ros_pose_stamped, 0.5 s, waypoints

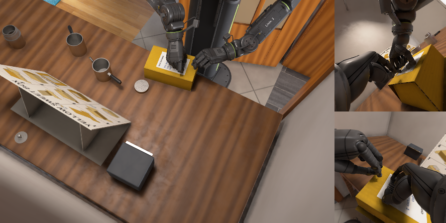R 314 78 849, -10 36 -93, 95 30 2, 16, tips 14 20 91, 14 59 92, 5 37 62, -8 34 56, -18 33 50. L 303 117 876, 57 -44 -70, -55 42 -72, 0, tips 13 -39 102, 21 -42 105, 3 -40 105, -8 -36 49, -18 -35 44. Base. Camera 877 318 1758, -37 -20 -91, -52 85 3
right_pose: {position: {x: 0.3141, y: 0.0782, z: 0.8493}, orientation: {x: -0.580, y: -0.792, z: -0.120, w: 0.150}}
right_gripper: {position: 0.0158}
right_thumb: {thumb_x: 0.0142, thumb_y: 0.0197, thumb_z: 0.0905}
right_index: {index_x: 0.0141, index_y: 0.0594, index_z: 0.0918}
right_middle: {middle_x: 0.0051, middle_y: 0.0367, middle_z: 0.0624}
right_ring: {ring_x: -0.0083, ring_y: 0.0340, ring_z: 0.0560}
right_little: {little_x: -0.0179, little_y: 0.0327, little_z: 0.0502}
left_pose: {position: {x: 0.3030, y: 0.1172, z: 0.8760}, orientation: {x: -0.406, y: 0.826, z: -0.350, w: 0.171}}
left_gripper: {position: 0.0000}
left_thumb: {thumb_x: 0.0127, thumb_y: -0.0393, thumb_z: 0.1015}
left_index: {index_x: 0.0207, index_y: -0.0424, index_z: 0.1050}
left_middle: {middle_x: 0.0030, middle_y: -0.0401, middle_z: 0.1045}
left_ring: {ring_x: -0.0084, ring_y: -0.0358, ring_z: 0.0487}
left_little: {little_x: -0.0180, little_y: -0.0349, little_z: 0.0441}
base: {forward: 0.0000, left: 0.0000, turn_left: 0.000}

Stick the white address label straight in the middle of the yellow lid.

right_pose: {position: {x: 0.3250, y: 0.0380, z: 0.8459}, orientation: {x: -0.618, y: -0.762, z: -0.129, w: 0.141}}
right_gripper: {position: 0.0200}
right_thumb: {thumb_x: 0.0128, thumb_y: 0.0159, thumb_z: 0.0920}
right_index: {index_x: 0.0141, index_y: 0.0605, index_z: 0.0926}
right_middle: {middle_x: 0.0051, middle_y: 0.0366, middle_z: 0.0625}
right_ring: {ring_x: -0.0083, ring_y: 0.0340, ring_z: 0.0564}
right_little: {little_x: -0.0178, little_y: 0.0327, little_z: 0.0502}
left_pose: {position: {x: 0.2137, y: 0.1056, z: 0.9242}, orientation: {x: -0.300, y: 0.831, z: -0.440, w: 0.159}}
left_gripper: {position: 0.0001}
left_thumb: {thumb_x: 0.0127, thumb_y: -0.0366, thumb_z: 0.1025}
left_index: {index_x: 0.0197, index_y: -0.0421, index_z: 0.1049}
left_middle: {middle_x: 0.0049, middle_y: -0.0401, middle_z: 0.1045}
left_ring: {ring_x: -0.0084, ring_y: -0.0348, ring_z: 0.0501}
left_little: {little_x: -0.0174, little_y: -0.0340, little_z: 0.0455}
base: {forward: 0.0000, left: 0.0001, turn_left: 0.000}
